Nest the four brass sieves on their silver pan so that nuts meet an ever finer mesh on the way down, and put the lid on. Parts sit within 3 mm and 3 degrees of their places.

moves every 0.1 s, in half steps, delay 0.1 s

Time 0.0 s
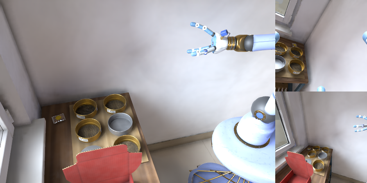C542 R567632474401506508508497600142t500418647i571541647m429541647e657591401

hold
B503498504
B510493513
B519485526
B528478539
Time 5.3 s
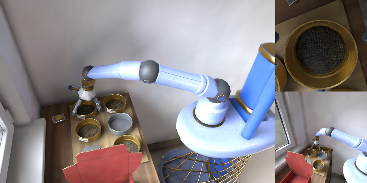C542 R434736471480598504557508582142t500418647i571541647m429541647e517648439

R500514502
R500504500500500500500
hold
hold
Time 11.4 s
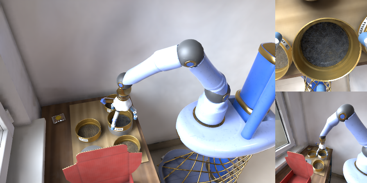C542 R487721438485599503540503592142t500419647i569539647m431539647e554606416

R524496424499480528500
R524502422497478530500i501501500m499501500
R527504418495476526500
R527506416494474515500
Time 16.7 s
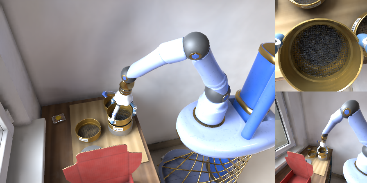C542 R485718445481598500545508589126t500428648i562535648m438535648e554604421

R500512500
R500510500t500511502i483489502m517488502
R500508500
hold
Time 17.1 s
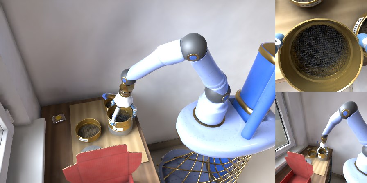C542 R485721445481598500545508589126t500428648i561535648m438535648e553605421

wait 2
Rt500506502i492495502m509495502
R500496500t500501500i500500501m501500500
R500494500t500499500i501501500m499501500
R500492500t500499500i501500500m499501500
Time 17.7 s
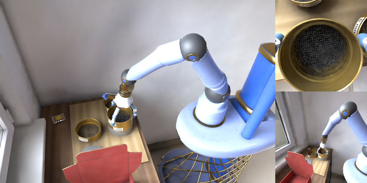C542 R485721445481598500545508589130t500426648i563536648m437536647e553605421

R500482500t500498500i501500500m498501500
R498466498500500502500t500497500i502501500m498501500
R493442491499502508500t500493500i506504500m495503500
R484422484500502516500t500494499i506504499m495503499
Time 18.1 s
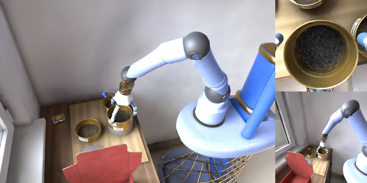C542 R484713444479598500545510589138t500422648i566537648m433538647e558602422

R465426470499502524500m496503499
R444442456499504528500i502502499
R423468452498504522500
R410488456497504514500
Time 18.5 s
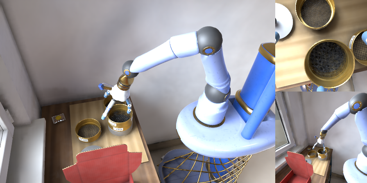C542 R473701436463593500545518588142t500418647i570540647m429540646e563600420

R401506463495504508500
R403520469495504506500
R411544484495504506500
R428566498495504506500
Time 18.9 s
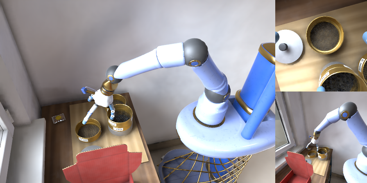C542 R454705430459591499547522586142t500418646i571541647m429541646e549610415

R450578515
R472578521498502504500e450542513
R488560521498502504500e466528514
R496540516e480514514
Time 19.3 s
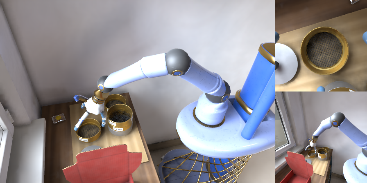C542 R446720433458591498548524584142t500418646i571541647m429541646e539619417

R501520510e491504509
hold
hold
hold
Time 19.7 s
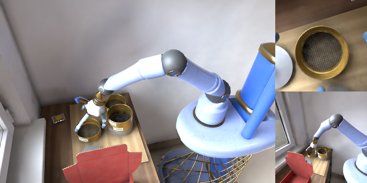C542 R446722434457590498548525584142t500418646i571541647m429541646e537619418

R496524500499500488500
R490552499501500476500
R488568499501500468500
R490564501501500470500
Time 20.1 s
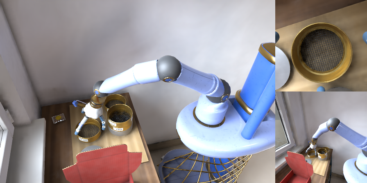C542 R445731434471596498551517584142t500418646i571541647m429541646e530630416

R494548501500500480500
R496530502
R500514500500500498500
hold
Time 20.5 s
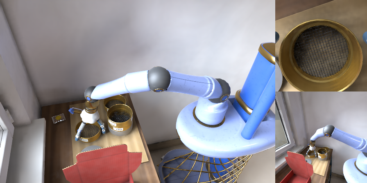C542 R444738434480598499552512584142t500418646i571541647m429541646e525638416

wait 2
Rt500504500i498498500m503498500
Rt500509500i493496500m508496500
Rt500512500i490494500m511494500
Rt500511500i490495500m510494500
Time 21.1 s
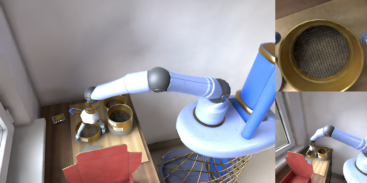C542 R444739434480598499552512584135t500425647i566538647m435537647e525638416

Rt500503500i491495499m499500500
Rt500500502i494497502m507495503
Rt500506503i488492504m516491504
Rt500512503i484490504m524487503
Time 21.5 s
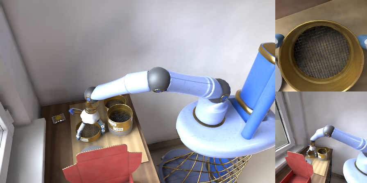C542 R444739434480598499552512584129t500427647i561535646m436536647e525638416

R500498500t500513503m521489503
R500486500
R500468500m520488502
R504440502m519487502
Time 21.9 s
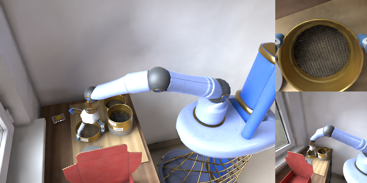C542 R444737434480598499552512584127t500427648i561534648m438536647e526636416

R508416503500502500500i483491502
R513400505
R521398508500502500500
R535406512500504500500
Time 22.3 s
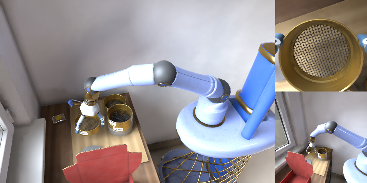C542 R446719435479598499553512584127t500427648i561535648m438536647e533626417

R551416513
R573440518500504498500
R588466523500504498500
R598488525500504498500
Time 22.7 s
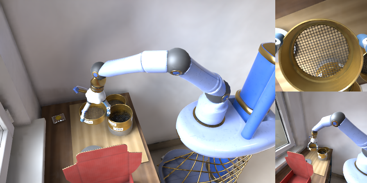C542 R458705438479598499555513582127t500427648i561535648m438536647e546612417

R600502523500506498500m518486502
R594508520
R584510519500504498500
R563510515
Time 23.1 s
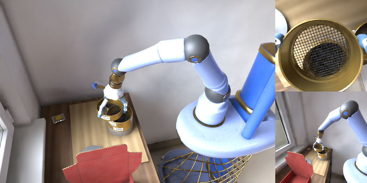C542 R478705443478598500558513580127t500427648i561535648m438535647e559602420

R539508508
R518504504
hold
hold
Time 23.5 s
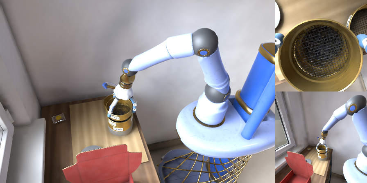C542 R485707445479598500559513580127t500427648i561535648m438535647e562600421

R500498500500500498500
hold
hold
R500502502
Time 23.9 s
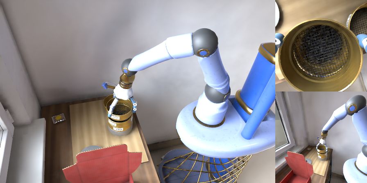C542 R485707445480598500559512580127t500427648i561535648m438535647e561600421

R500504504
R502508504
R502510502502500502500t499513502i484490502m518486502
R502510500
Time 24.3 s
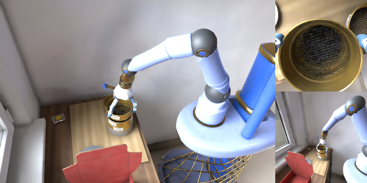C542 R485708445480598500559512580127t500427648i561535648m438535647e560601421

R500510500
R500510500e491508493
R500512500
R500510500
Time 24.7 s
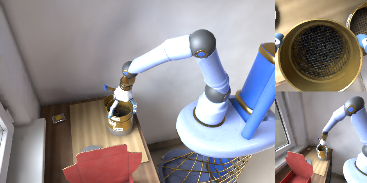C542 R485711445479598501559512580127t500426648i560534648m437535647e559602420

R500506500
hold
Rt499513502i485489502
hold
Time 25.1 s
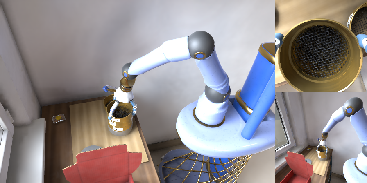C542 R485712445479598501559512580128t500426647i561534648m437535647e558602420

hold
Rt499507502i492495502m509493502
Rt500501500i500501500m499500500
R500496500t500499500i501501500m499501500
R500492502t500499500i501501500m499501500
R502482502t500498500i502501500m499501500
R501472508t500497500i502501500m498501500
R503460528499502506500t500494500i507504500m494504500
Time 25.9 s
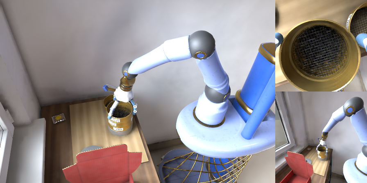C542 R485710446479598501559512580133t500423647i563536648m435536647e560601421

R504456553503504512500i507504500
R504468573504506517500i505504499
R501492585506508519500m499501500
R491516588506508519500m500501500
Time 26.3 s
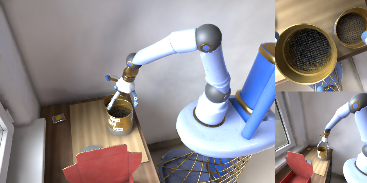C542 R486702458470595503560516578142t500418647i570540647m429540647e565597428

R485534583506508515500
R478550574505508507500i501500500
R473560565504508502500
R470564551504506502500
